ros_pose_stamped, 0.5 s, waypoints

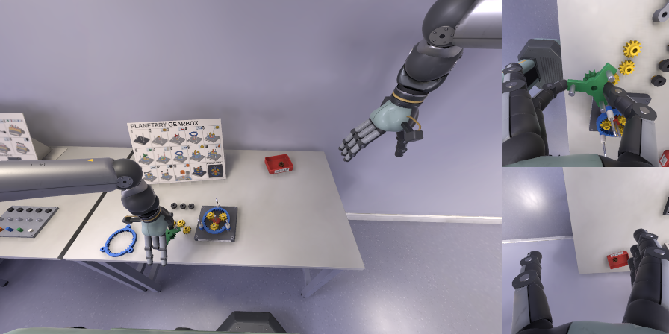R 528 -325 396, 0 0 -100, 0 100 0, 126, tips 0 -75 145, 23 74 147, 0 74 147, -23 74 147. L 400 303 98, -2 0 -100, 100 -3 -2, 48, tips 0 34 145, 23 -89 140, 0 -32 146, -23 -89 140. Base. Camera 135 3 744, 68 2 -73, 2 -100 0
right_pose: {position: {x: 0.5276, y: -0.3250, z: 0.3962}, orientation: {x: -0.001, y: -1.000, z: 0.001, w: 0.001}}
right_gripper: {position: 0.1261}
right_thumb: {thumb_x: 0.0000, thumb_y: -0.0753, thumb_z: 0.1451}
right_index: {index_x: 0.0230, index_y: 0.0737, index_z: 0.1467}
right_middle: {middle_x: 0.0000, middle_y: 0.0737, middle_z: 0.1467}
right_ring: {ring_x: -0.0230, ring_y: 0.0737, ring_z: 0.1467}
left_pose: {position: {x: 0.4004, y: 0.3026, z: 0.0982}, orientation: {x: -0.717, y: -0.697, z: 0.008, w: 0.008}}
left_gripper: {position: 0.0480}
left_thumb: {thumb_x: 0.0000, thumb_y: 0.0341, thumb_z: 0.1448}
left_index: {index_x: 0.0230, index_y: -0.0891, index_z: 0.1400}
left_middle: {middle_x: 0.0000, middle_y: -0.0316, middle_z: 0.1464}
left_ring: {ring_x: -0.0230, ring_y: -0.0893, ring_z: 0.1398}
base: {forward: 0.0000, left: 0.0000, turn_left: 0.000}

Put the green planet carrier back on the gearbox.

right_pose: {position: {x: 0.5283, y: -0.3256, z: 0.3963}, orientation: {x: 0.000, y: -1.000, z: 0.001, w: 0.001}}
right_index: {index_x: 0.0230, index_y: 0.0736, index_z: 0.1468}
right_middle: {middle_x: 0.0000, middle_y: 0.0736, middle_z: 0.1468}
left_pose: {position: {x: 0.4444, y: 0.2206, z: 0.1552}, orientation: {x: -0.712, y: -0.702, z: 0.006, w: 0.010}}
left_gripper: {position: 0.0335}
left_thumb: {thumb_x: 0.0000, thumb_y: 0.0251, thumb_z: 0.1430}
left_index: {index_x: 0.0230, index_y: -0.0893, index_z: 0.1401}
left_middle: {middle_x: 0.0000, middle_y: -0.0179, middle_z: 0.1431}
left_ring: {ring_x: -0.0230, ring_y: -0.0893, ring_z: 0.1400}
base: {forward: 0.0001, left: -0.0001, turn_left: 0.000}
